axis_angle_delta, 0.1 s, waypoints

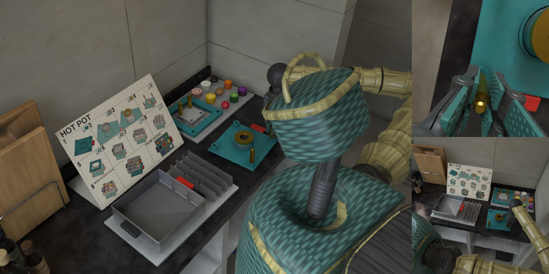R 546 -442 84, 0 -1 -100, 98 21 0, 14. Base. Camera -230 523 1121, 58 -47 -67, -64 -77 -1

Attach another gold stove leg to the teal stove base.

position: -0.1 -0.1 -1.1; rotation: 0.90 -0.40 -0.18 0.6; gripper: 0.0
base: 0.0 0.0 0.0
